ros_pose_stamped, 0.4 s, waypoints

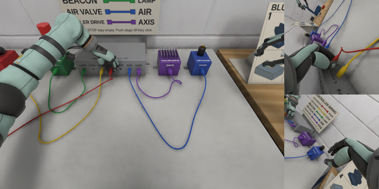R 538 -351 188, 43 21 -88, 79 38 48, 21, tips 13 23 104, 18 57 106, 4 56 105. L 664 136 44, 15 0 -99, 7 100 1, 7, tips 18 -31 104, 19 -52 106, 5 -51 105. Base. Head 0 34. Camera 208 -1 406, 66 0 -75, 0 -100 0
right_pose: {position: {x: 0.5378, y: -0.3510, z: 0.1875}, orientation: {x: 0.516, y: 0.820, z: 0.211, w: 0.131}}
right_gripper: {position: 0.0213}
right_thumb: {thumb_x: 0.0130, thumb_y: 0.0225, thumb_z: 0.1042}
right_index: {index_x: 0.0183, index_y: 0.0566, index_z: 0.1055}
right_middle: {middle_x: 0.0037, middle_y: 0.0562, middle_z: 0.1048}
left_pose: {position: {x: 0.6644, y: 0.1365, z: 0.0438}, orientation: {x: 0.034, y: 0.997, z: 0.001, w: 0.074}}
left_gripper: {position: 0.0074}
left_thumb: {thumb_x: 0.0181, thumb_y: -0.0314, thumb_z: 0.1041}
left_index: {index_x: 0.0187, index_y: -0.0517, index_z: 0.1060}
left_middle: {middle_x: 0.0053, middle_y: -0.0512, middle_z: 0.1054}
base: {forward: 0.0000, left: 0.0000, turn_left: 0.000}
head: {pan: 0.000, tilt: 0.602}

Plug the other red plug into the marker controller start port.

right_pose: {position: {x: 0.5400, y: -0.3512, z: 0.1863}, orientation: {x: 0.516, y: 0.820, z: 0.210, w: 0.130}}
right_gripper: {position: 0.0217}
right_thumb: {thumb_x: 0.0129, thumb_y: 0.0226, thumb_z: 0.1042}
right_index: {index_x: 0.0183, index_y: 0.0567, index_z: 0.1055}
right_middle: {middle_x: 0.0032, middle_y: 0.0567, middle_z: 0.1049}
left_pose: {position: {x: 0.6622, y: 0.1346, z: 0.0446}, orientation: {x: 0.010, y: 1.000, z: 0.003, w: 0.030}}
left_gripper: {position: 0.0140}
left_thumb: {thumb_x: 0.0173, thumb_y: -0.0288, thumb_z: 0.1036}
left_index: {index_x: 0.0197, index_y: -0.0550, index_z: 0.1051}
left_middle: {middle_x: 0.0050, middle_y: -0.0553, middle_z: 0.1053}
base: {forward: 0.0005, left: 0.0000, turn_left: 0.000}
head: {pan: 0.000, tilt: 0.600}
